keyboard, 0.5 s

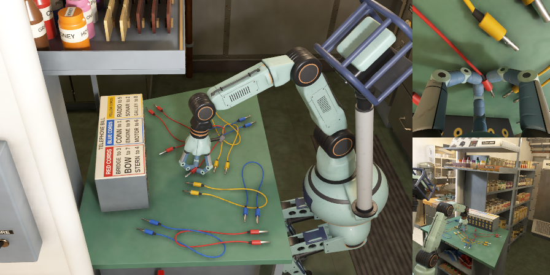R -20 1111 1121, -8 99 -11, -7 -12 -99, 6, tips 0 -7 131, 12 11 133, -10 0 130. Base. Camera 1112, 1 65 76, 100 -2 0

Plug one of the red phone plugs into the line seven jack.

> a1 r1 z21 thumb 0 -23 6 index 19 12 9 middle -20 12 9
